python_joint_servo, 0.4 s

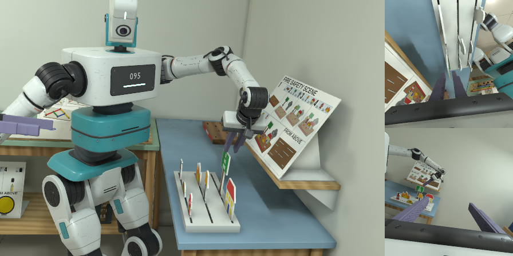R joints -30 34 79 113 -45 91 -63, 276 -421 344, 70 71 -7, 71 -68 21, 128. L joints 108 1 -127 51 -52 112 -5, 469 150 216, -45 38 -81, -69 -72 4, 22. Torso joints 326. Base. Camera 1070 -884 639, -57 77 -29, 78 62 9
right.servo_j([-0.527, 0.586, 1.378, 1.981, -0.791, 1.592, -1.102])
right.gripper.move(0.128)
left.servo_j([1.893, 0.009, -2.215, 0.895, -0.907, 1.948, -0.085])
left.gripper.move(0.022)
torso.move(0.326)
base.move(0.000, 0.000, 0.000)

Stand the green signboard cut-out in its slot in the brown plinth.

left.servo_j([1.855, 0.044, -2.224, 0.977, -0.928, 1.871, -0.045])
